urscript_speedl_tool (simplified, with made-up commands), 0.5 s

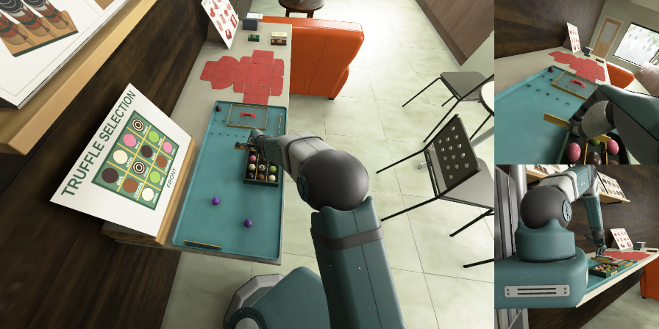R 3 710 534, -36 92 12, 21 -5 98, 0, tips 15 38 124, 17 50 125, 6 45 63. Base. Head 55 58. Camera 797, 0 85 53, 100 0 0

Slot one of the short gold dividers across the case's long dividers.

speedl(in_tool([-0.096, 0.017, -0.043, -0.10, 0.03, 0.13]), a=5)
rq_move(255)
set_thumb([0.000, 0.000, 0.000])
set_index([0.000, 0.000, 0.000])
set_middle([0.000, 0.000, 0.000])
set_base([0.000, 0.000, 0.000])
set_head([0.00, 0.00])
